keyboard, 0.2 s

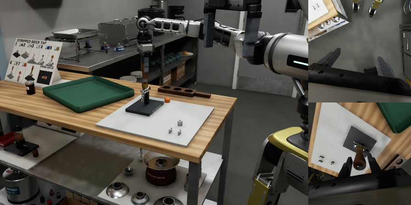R -45 338 1288, 0 100 0, -28 0 96, 45. L 151 105 583, 0 100 0, 47 0 -88, 110. Base. Camera 1406, 0 37 93, 100 0 0

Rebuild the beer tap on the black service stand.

R> q25
